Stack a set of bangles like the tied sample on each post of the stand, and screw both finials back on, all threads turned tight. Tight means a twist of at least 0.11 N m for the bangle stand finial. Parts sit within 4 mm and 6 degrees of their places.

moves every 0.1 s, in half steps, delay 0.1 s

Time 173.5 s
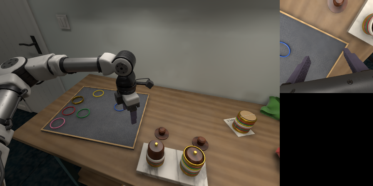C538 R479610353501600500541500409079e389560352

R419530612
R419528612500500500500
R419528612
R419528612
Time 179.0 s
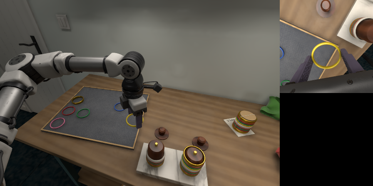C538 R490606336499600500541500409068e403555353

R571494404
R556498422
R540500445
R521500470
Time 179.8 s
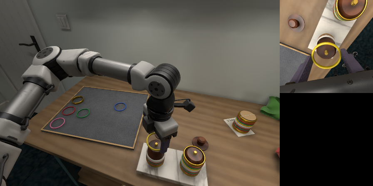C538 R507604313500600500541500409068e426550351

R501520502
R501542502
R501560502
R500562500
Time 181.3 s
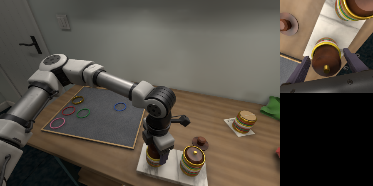C538 R507620313500600500540500408079e426557353

R487426511e482474495
R468424522
R438448546
R411482565
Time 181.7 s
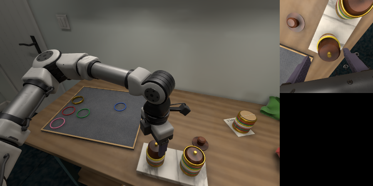C538 R504607315501600500540500408079e422552353

R395508577
R395516577
R396524574
R396530574499502503500e383538478
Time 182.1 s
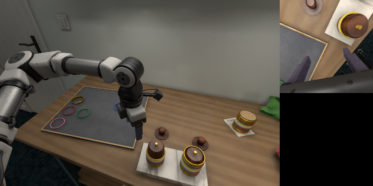C538 R485606329501600500540500408079e398555353

R396534574e389540471
R397534576e394540464
R399532575e398538458
R398532574
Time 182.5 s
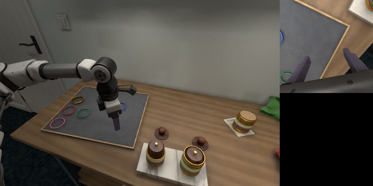C538 R465612344501600500539499408079e375562347

R398532574
R396532574
R396534574
R398532574501502502500
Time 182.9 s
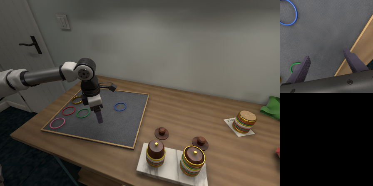C538 R444619359501600499539499408079e357569337

R401532572
R408528567
R426524553
R448518539
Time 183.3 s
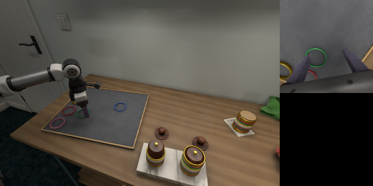C538 R423626375500600500538499408079e346574327

R472510520
hold
hold
hold
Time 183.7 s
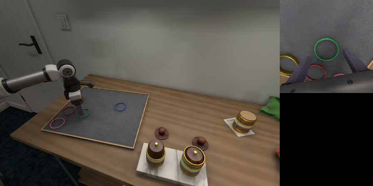C538 R417628379500600500538500408079e345575326

hold
R503516501
R504534503
R503542501
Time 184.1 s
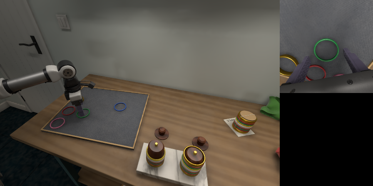C538 R418631379500600500538500408079e345576326

R501536502e500524500
R500522500e499522498
Re500508500
hold
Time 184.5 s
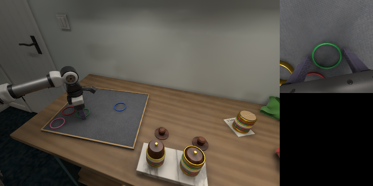C538 R418635379500600500538500408079e345579326

R500502500500500500482
hold
hold
hold
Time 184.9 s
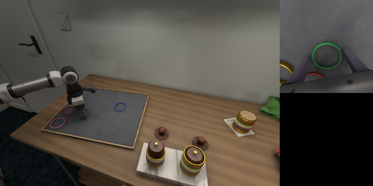C538 R418636379500600500538500408075e345579326

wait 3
R500500500500500500492
hold
hold
R505474496
R514448489
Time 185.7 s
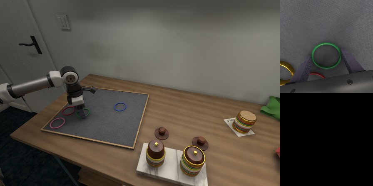C538 R418636379500600500538500408068e345579326

R543436468
R574446447
R596456432
R604462426e548480545
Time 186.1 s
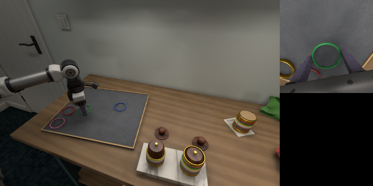C538 R428624371500600500538500408068e350572331

R607466422e560480551
R607466422e570476553
R608468424e579470553
R608466424e590470552
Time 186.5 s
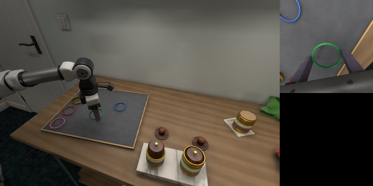C538 R447618358500600500538500408068e359568339

R607466422
R607466422
R607468422
R607468422
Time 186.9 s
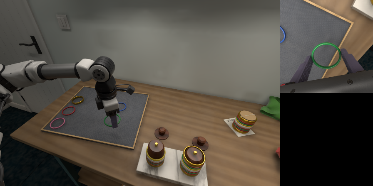C538 R468611342499600500538500408068e379561348

R607470422
R609476421501500497500
R607486422e627478506
R600492427e622488499
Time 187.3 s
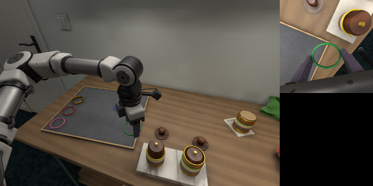C538 R489605327499600500538500408068e404553353

R581498441
R558500459
R530500479
hold
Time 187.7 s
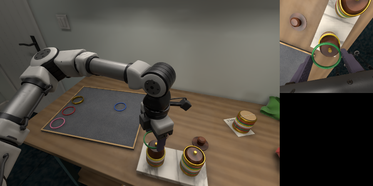C538 R506604314500600500538501408068e425551352

R500500500
hold
hold
R500518500
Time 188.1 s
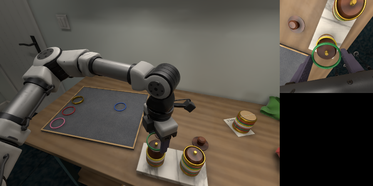C538 R507604313500600500538500408068e426551352

R500536500
R500552500
R500554500
R500550500
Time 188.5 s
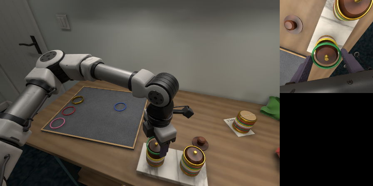C538 R507613313500600500539500408068e426555353

R498536501500500500511
R500520500
hold
hold
